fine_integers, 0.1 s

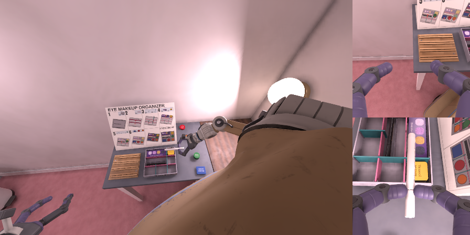R 321 -287 82, 40 53 -74, 80 -60 0, 6, tips 0 -13 129, 0 10 130. L 390 215 260, 62 -44 -64, -58 -82 0, 52, tips 0 34 146, 0 -34 146. Base. Head -41 48. Camera 72 -52 754, 50 -44 -74, -66 -75 0
32059,-28687,8201,-23863,-11907,-9154,618,0,-1264,12906,0,1015,12990,38960,21467,26039,25120,-8020,11693,5211,0,3447,14598,0,-3423,14644,0,0,0,-7227,8385

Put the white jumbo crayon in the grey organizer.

34172,-23531,8275,-23732,-11970,-9213,0,0,-564,12606,0,15,12490,38975,21492,26041,25116,-8019,11693,5216,0,3460,14598,0,-3391,14640,10,2,4,-7227,8385
